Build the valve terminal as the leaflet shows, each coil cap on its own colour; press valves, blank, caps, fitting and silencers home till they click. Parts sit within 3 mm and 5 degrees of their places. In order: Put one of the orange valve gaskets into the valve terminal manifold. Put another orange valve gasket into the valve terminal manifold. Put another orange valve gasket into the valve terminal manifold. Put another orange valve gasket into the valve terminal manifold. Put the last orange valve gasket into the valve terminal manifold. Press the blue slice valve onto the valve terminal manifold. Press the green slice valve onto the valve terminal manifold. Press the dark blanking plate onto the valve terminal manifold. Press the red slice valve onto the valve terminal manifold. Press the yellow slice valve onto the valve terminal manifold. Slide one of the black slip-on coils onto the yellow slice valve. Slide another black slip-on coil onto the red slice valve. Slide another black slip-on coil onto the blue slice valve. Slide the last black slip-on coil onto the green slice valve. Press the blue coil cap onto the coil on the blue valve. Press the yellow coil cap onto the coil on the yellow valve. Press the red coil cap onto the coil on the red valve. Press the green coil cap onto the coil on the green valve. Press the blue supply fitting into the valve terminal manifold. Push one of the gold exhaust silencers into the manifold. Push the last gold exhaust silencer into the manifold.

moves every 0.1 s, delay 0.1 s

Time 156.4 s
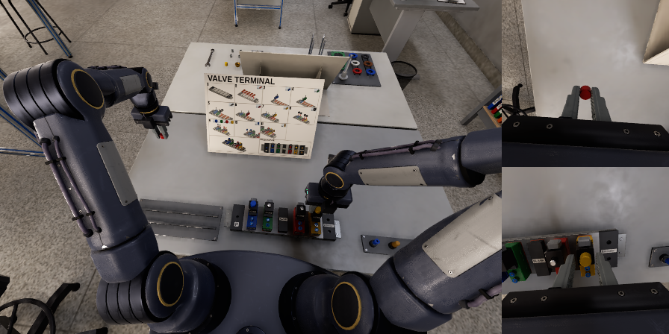C557 R550661315500600499600500490032e584540281 L424653381499600500599501490017e430551314 E506557

R503484499 L556497467
R518478496 L555496468
R535476493 L555496468
R549481490 L555496468
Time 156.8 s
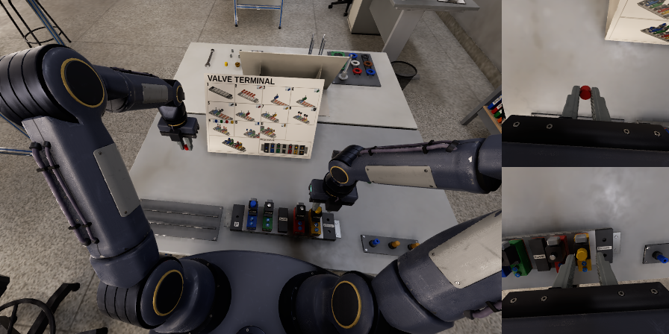C557 R553655315501600500600499490032e585538273 L446653368499600500599501490017e436544308 E506557

R557488488 L555497468
R559492488 L554497469
R560493489 L554497469e526492490
R562494488 L556497468
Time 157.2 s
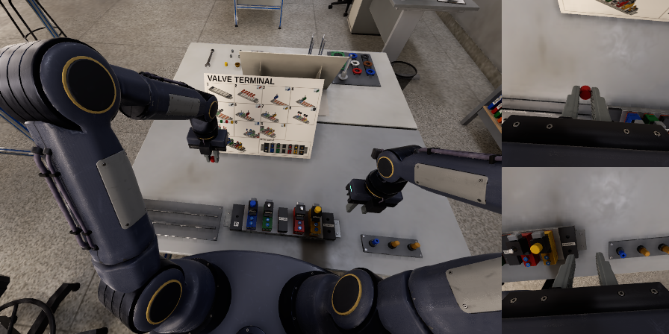C557 R580648310500600500599500490032e584534254 L473651353499600500600501490017e449538302 E506557

R560496488 L555497468
R554502489 L554497468
R546509491 L554497468
R529514494 L556497468
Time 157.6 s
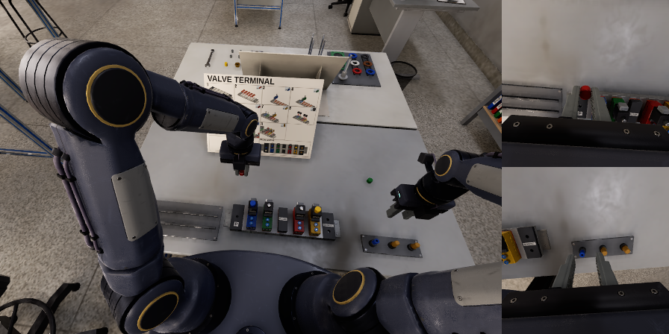C557 R605648306500600500599500490032e586535254 L497650340499600500600501490017e461537298 E506557

R511516497 L556497468
R501510499 L555497467
L553499468
L550504470
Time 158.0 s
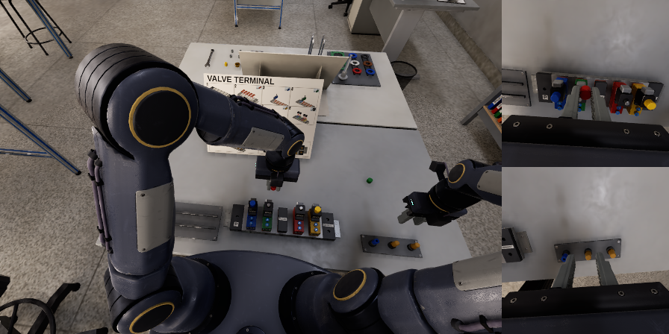C557 R610653305500600499600500490032e588536257 L521649326499600500600501490017e475538293 E506557

L543510475
L526514484
L510514493
L501509498
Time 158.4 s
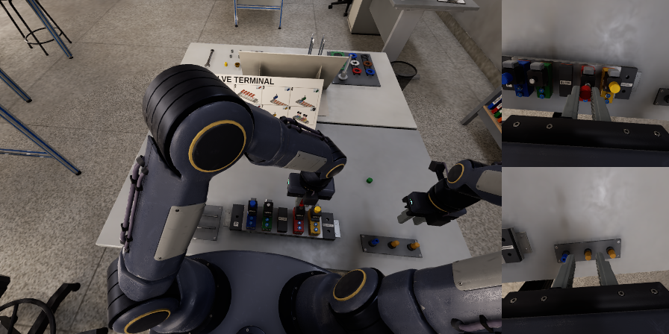C557 R610653305500600500600500490032e588536257 L537654317499600500599501490017e486542292 E506557

hold
hold
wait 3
R498499499 L498499500
R497499499
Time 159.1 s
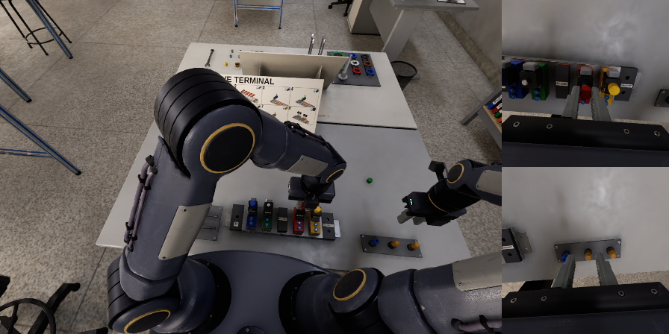C557 R610653305500600500600500490032e588536257 L537656317499600500599501490017e487543292 E506557

hold
hold
hold
L498503499
L498506498
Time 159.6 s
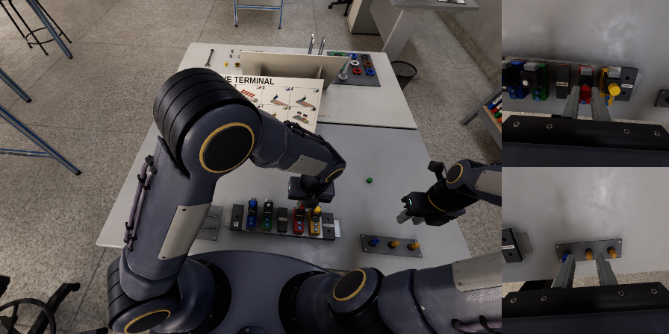C557 R609653305500600500600500490032e588536257 L537656317499600500599500490017e487543292 E506557

L499507499
L499506499
L499505499
L499505499
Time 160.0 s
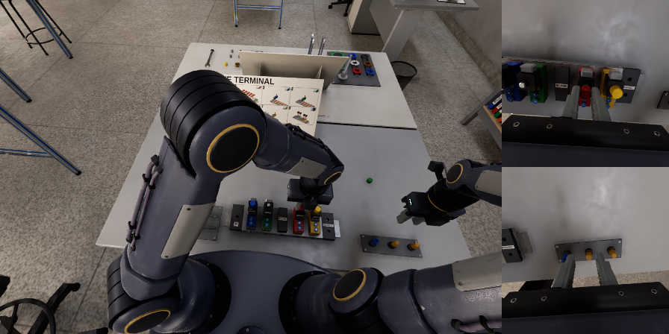C557 R609653305500600500600500490032e588536257 L537659317500600500599500490017e488544293 E506557

L499505499
L499503499
L498501499
hold
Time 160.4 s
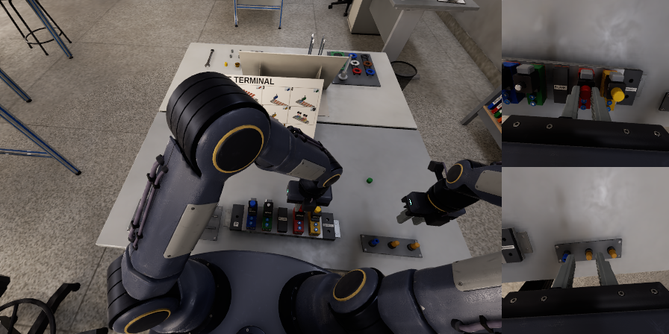C557 R609653305500600500600500490032e588536257 L537661317499600500600500490017e489545293 E506557

hold
L499502499
L499504499
L499505499
L499506499
hold
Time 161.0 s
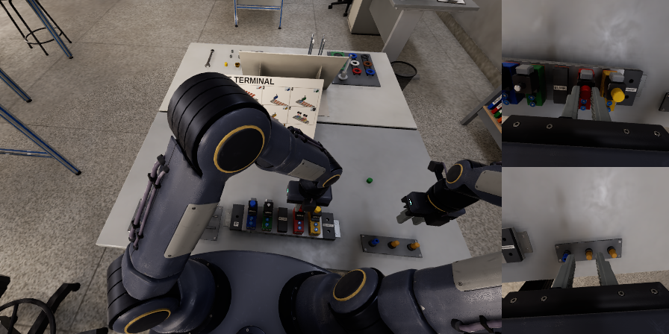C557 R609653305500600500600500490032e588536258 L537661317500600500599500490017e489545294 E506557

L498505499
L498502499
L498499499
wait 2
L498499499500500500515
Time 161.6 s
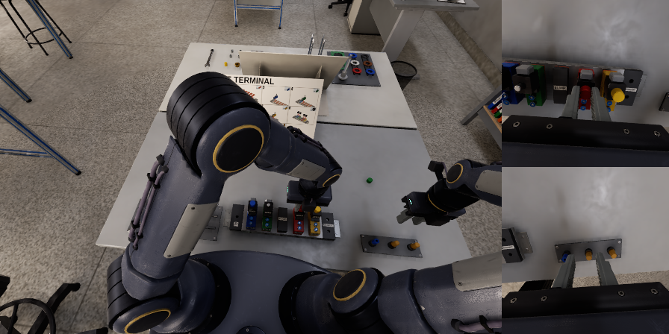C557 R609653305500600500600500490032e588536257 L537661317500600500599500490017e489545293 E506557

hold
hold
hold
hold
hold
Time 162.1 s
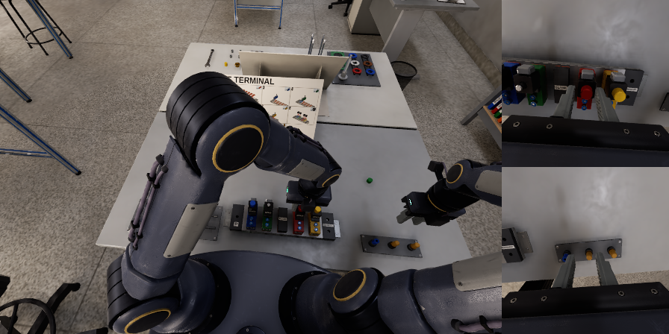C557 R609653305500600500600500490032e588536257 L537661317500600500599500490032e489545294 E506557

R500499501 L500498499
R500502509 L499490499
R499506521 L495481500
R500510535 L478477501
R500512546 L457478502
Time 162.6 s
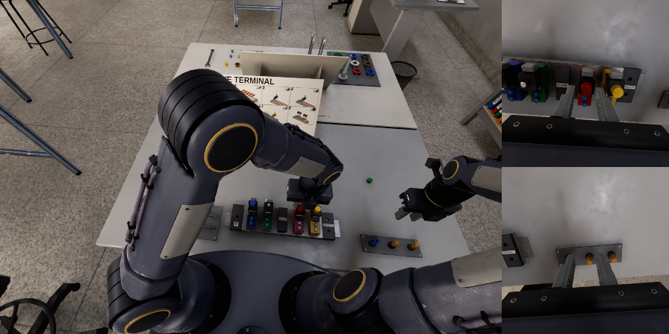C557 R610655310500600499600500490032e590538261 L536657317500600500599500490032e486543293 E506557

R500514552 L442485503
R501516556e517527542 L434491503
R502517557e515530543 L432495503
R502518555e510531542 L432496503
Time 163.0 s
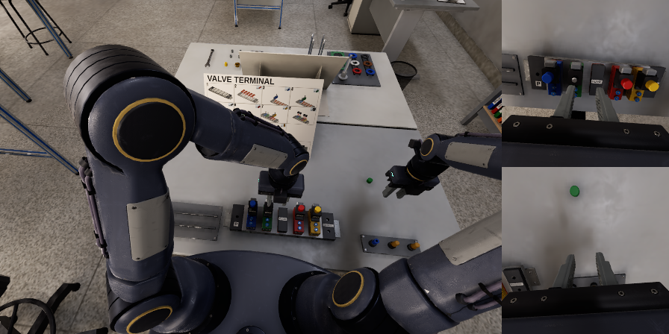C557 R611662335500600499600500490032e599551283 L510650319500600500599500490032e462533289 E506557

R501522546 L432497503
R500525535 L433497502
R500522521 L433496502
R500516507 L432496503
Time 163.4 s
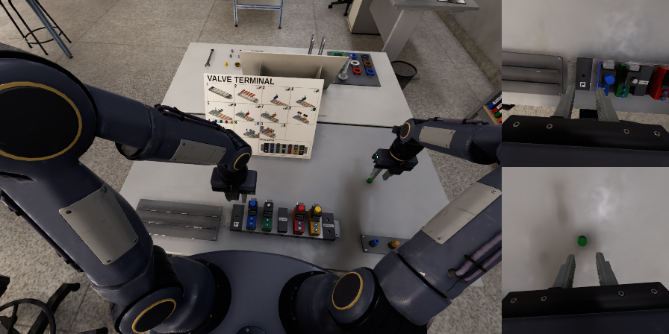C557 R611671353500600499600500490032e601561294 L484649320500600500599500490032e447531284 E506557

R500508500 L431496503
L431497503
L433497504
L432496504
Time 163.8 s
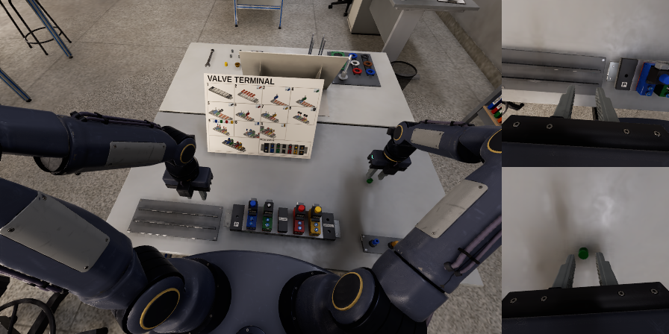C557 R611676355500600499600500490032e602564298 L452647321501600499599499490032e427531272 E506557

L432496504
R500499499 L432498504
L437504503
L445510503
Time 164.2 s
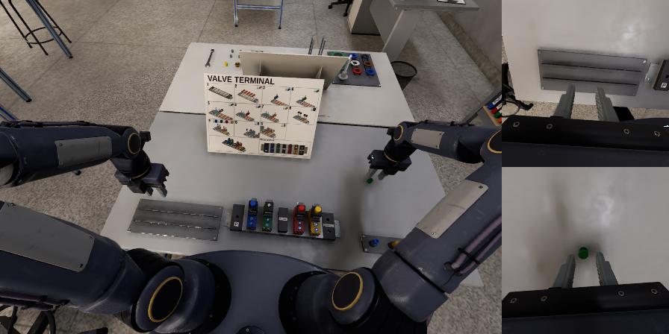C557 R611676355500600500600500490032e602564298 L423646323501600499599499490032e424532269 E506557

L464516502
L485517501
L496510500
hold
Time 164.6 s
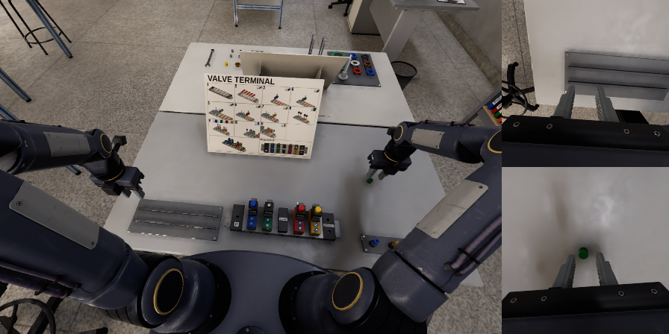C557 R611676355500600500600500490032e602564297 L411653324500600499599500490032e424533276 E506557

hold
hold
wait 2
L500500499
L501500499
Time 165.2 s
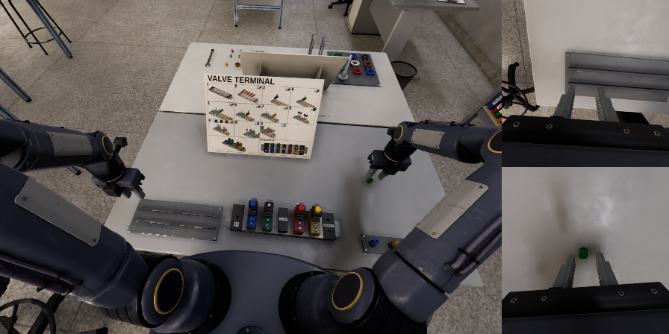C557 R611676355500600500600500490032e602564297 L411653324500600499599500490032e424533276 E506557

hold
hold
hold
R498508499
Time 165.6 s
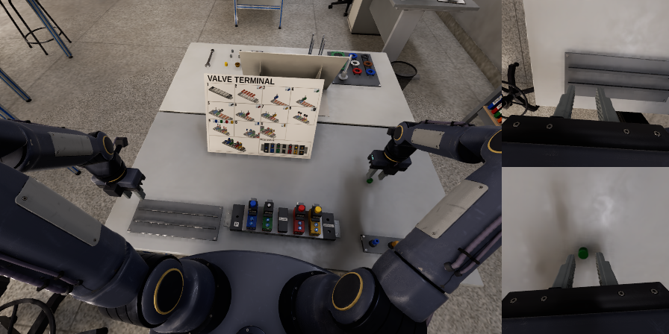C557 R611676355500600500600500490032e602564297 L411653324500600499599500490032e424533277 E506557

R497517498
R497517498
R499511499500501500468
R500506499
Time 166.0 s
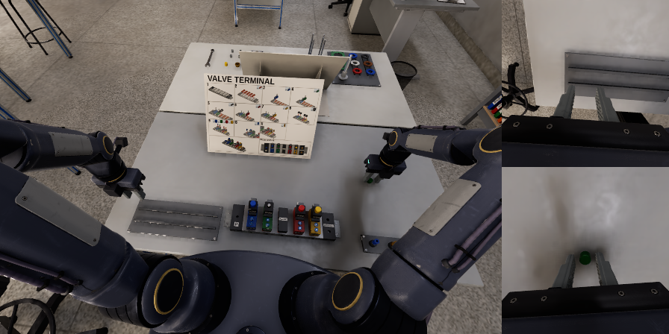C557 R610682354500600499599500490032e603568300 L411653324500600499599500490032e424533276 E506557

hold
hold
hold
hold
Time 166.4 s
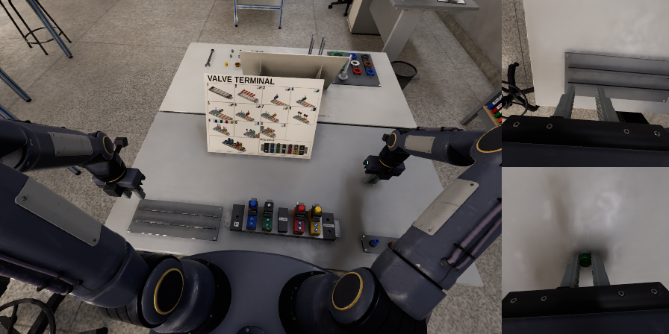C557 R611683354500600499599500489017e603568300 L411653324500600499599500490032e424533276 E506557

R499498500
R499492499
R495485498
R482478493
R467475488
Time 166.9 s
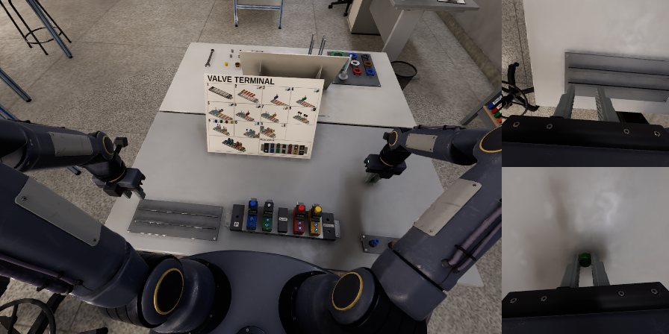C557 R609679354500600500599500489017e600563298 L411653324500600499599500490032e424533276 E506557

R453476484
R445480481
R440482479
R440483478
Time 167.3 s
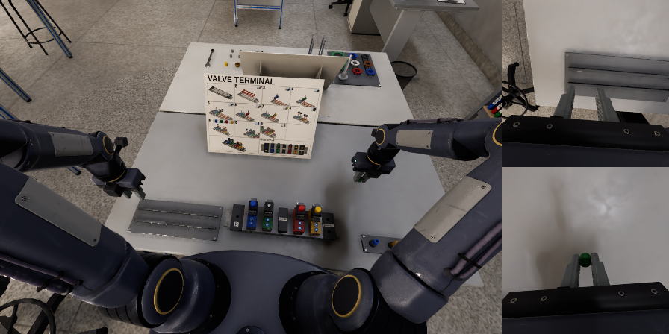C557 R591670348501600500599499489017e593554295 L411653324500600499599500490032e424533277 E506557

R440483479e479482491
R440483479
R442484479
R442484479
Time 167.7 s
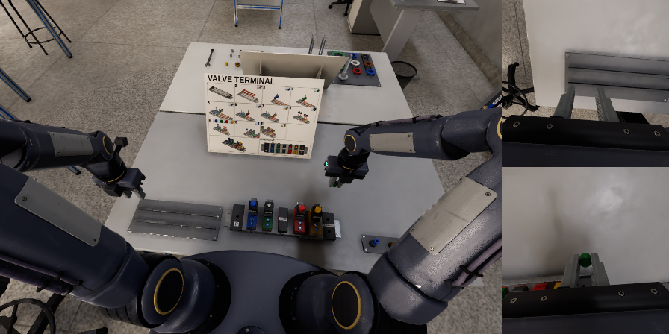C557 R562662338501600500599499489017e581543290 L411653324500600499599500490032e424533276 E506557

R440484479
R441484479
R440484479
R442485479
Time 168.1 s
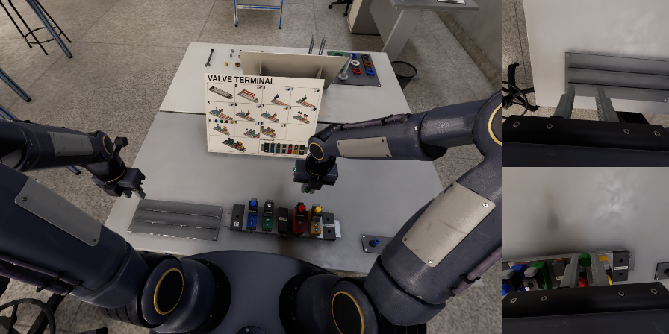C557 R540656330501600500599499489017e572540289 L411653324500600499599500490032e424533276 E506557

R446491481
R451498482
R470507489
R487512495
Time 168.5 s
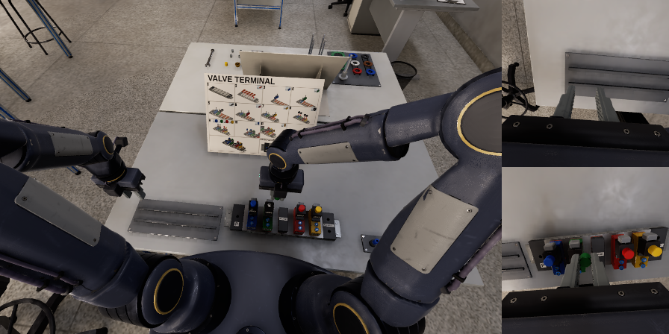C557 R514652321501600499599499489017e559538291 L411653324500600499599500490032e425533277 E506557

R497510498
hold
hold
hold
